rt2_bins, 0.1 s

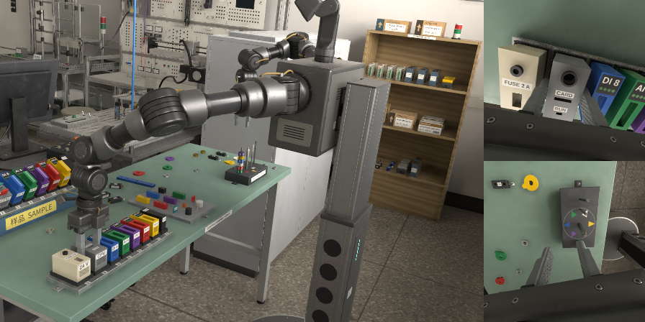R 501 -325 242, 0 0 -100, -97 -24 0, 39. L 403 666 69, 0 2 -100, 5 -100 -2, 48. Base. Camera -517 1531 761, 45 -84 -31, -86 -50 9

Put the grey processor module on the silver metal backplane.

0 128 128 128 128 128 128 166 128 128 128 128 128 128 165 128 128 128
